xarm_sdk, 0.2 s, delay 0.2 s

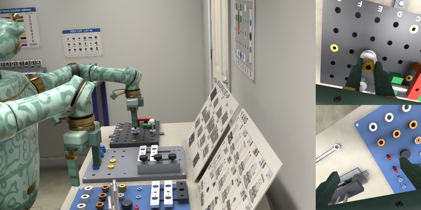R 447 -238 167, -1 0 -100, 17 99 0, 110. L 427 483 58, 0 0 -100, -11 99 0, 21. Base. Camera 785 -1147 599, -15 95 -27, 99 14 -6
right.set_servo_cartesian([447.4, -238.5, 167.4, 179.9, -0.3, 170.1])
right.set_gripper_position(850)
left.set_servo_cartesian([426.5, 483.1, 58.0, -180.0, 0.0, -173.5])
left.set_gripper_position(162)
base.move(0.0, 0.0, 0.0)

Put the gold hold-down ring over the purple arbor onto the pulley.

left.set_servo_cartesian([426.3, 483.2, 45.6, -180.0, 0.0, -173.5])
left.set_gripper_position(2)
